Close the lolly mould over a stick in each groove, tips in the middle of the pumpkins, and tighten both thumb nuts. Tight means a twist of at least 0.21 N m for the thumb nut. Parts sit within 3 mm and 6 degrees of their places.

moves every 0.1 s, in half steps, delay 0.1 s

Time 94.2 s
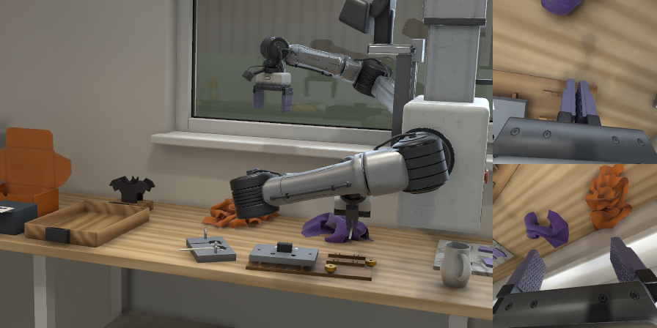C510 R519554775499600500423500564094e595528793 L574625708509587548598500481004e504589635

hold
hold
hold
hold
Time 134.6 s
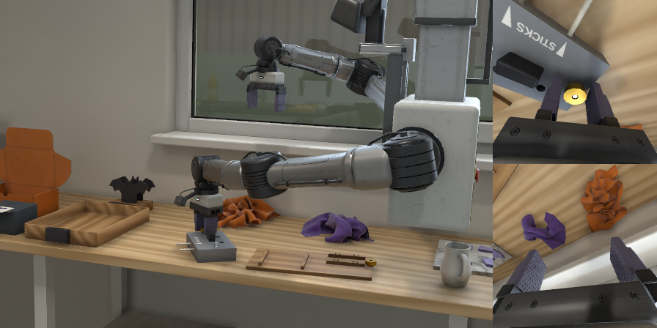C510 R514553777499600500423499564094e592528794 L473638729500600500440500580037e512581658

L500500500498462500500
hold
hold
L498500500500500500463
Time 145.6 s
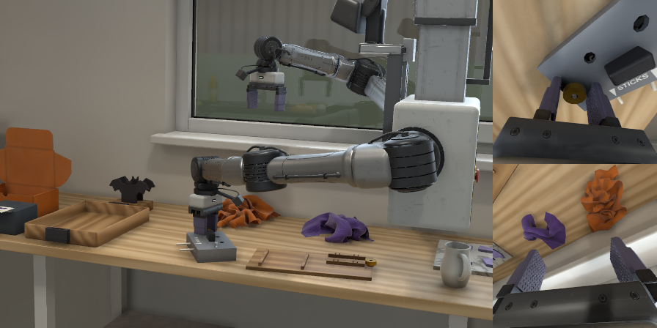C510 R514553777499600500423499564094e592528794 L473638729500600500446500416039e512579659

L500470500
L500460500
L500456500
L500456500
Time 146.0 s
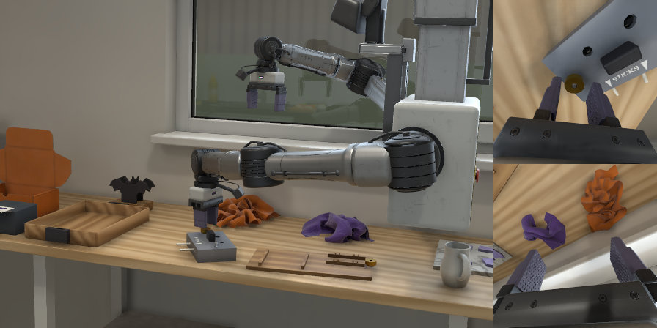C510 R514553777499600500423499564094e592528794 L473633729500600500446500416039e510576657

L500466500
L500478500
L500490500
L500496500
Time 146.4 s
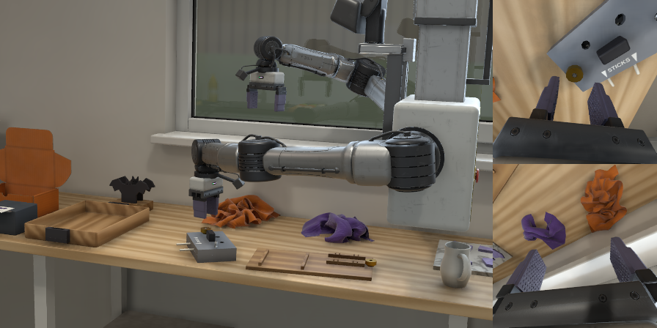C510 R514553777499600500423499564094e592528794 L473626729500600500446500416044e509572656

hold
hold
B496500500
B483500500
B467500500
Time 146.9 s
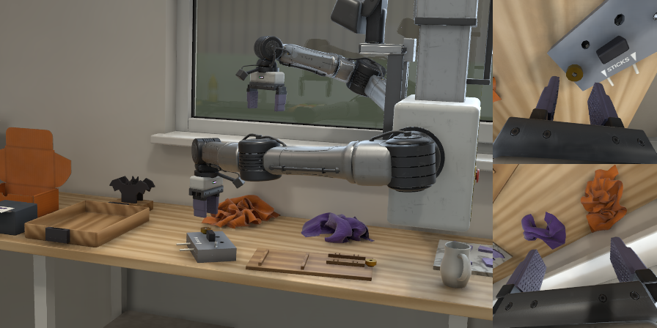C510 R514553777499600500423499564094e592528794 L473625729500600500446500416044e509572656

B456500500
B455500500
B465500500
B482500500
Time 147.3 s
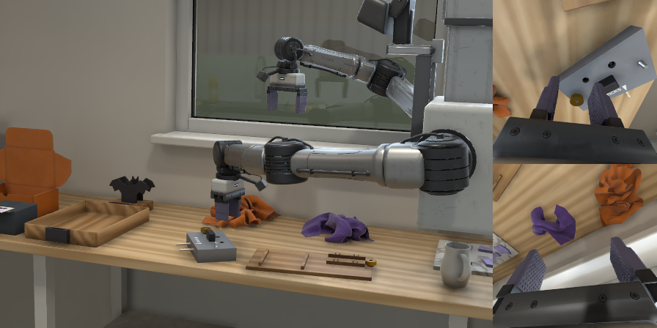C510 R530554772499600500423500564094e607528789 L489626724501600500446500416044e524572651

hold
hold
hold
hold
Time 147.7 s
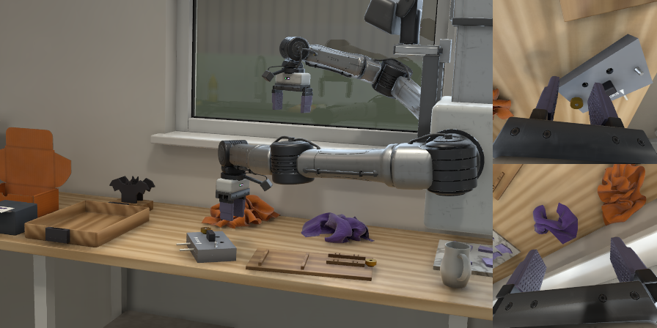C510 R533553771499600500423499564094e611528788 L492625723500600500446500416044e528572650

hold
L500500500
hold
hold
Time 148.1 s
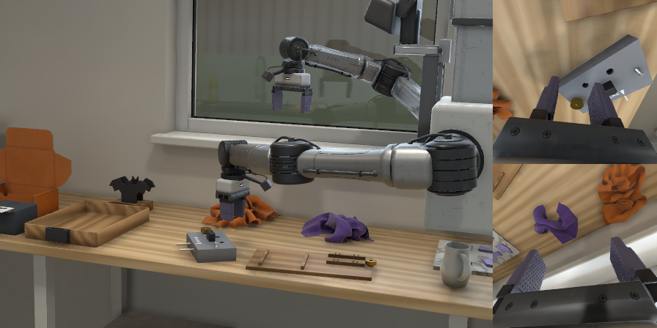C510 R533553771499600500423499564094e611528788 L492625723500600500446500416044e528572650

L512500495500486500500
L525500490500468500500
L546500481500444500500
L564500475500422500500
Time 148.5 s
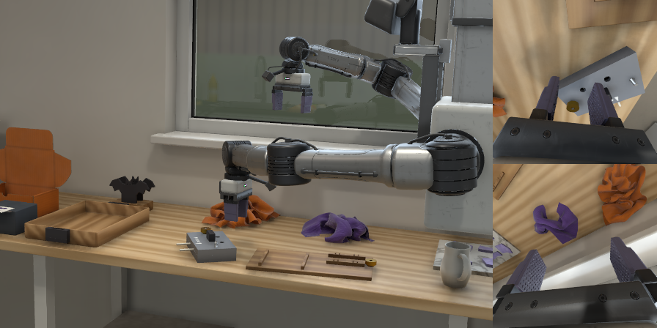C510 R533553771499600500423499564094e611528788 L495625722500600500455500411044e526572647

L576500470500408500500
L581500467500402500500
L583500467500400498500
L583500467500398498500
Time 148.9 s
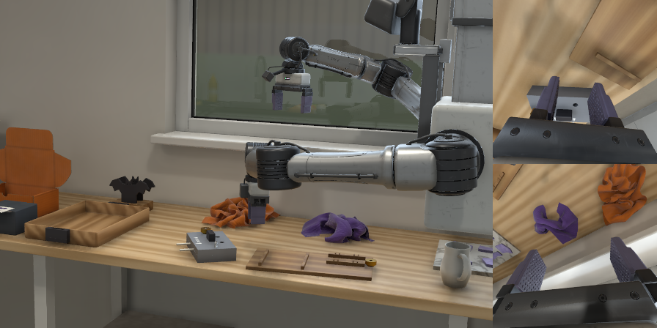C510 R534553771499600500423499564094e611528788 L511625715499600500522500402044e519572635

L584500468499396498500
L585500466499396498500
L587502466499396498500
L587502466500394500500
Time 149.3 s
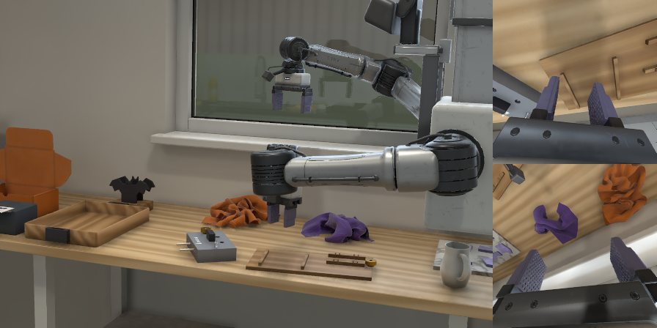C510 R534553771499600500423499564094e611528788 L528625708500600500581500442044e517574628

L587500466500394500500
L585500466500394500500e502528492
L585500466499394498500
L586500468499392498500
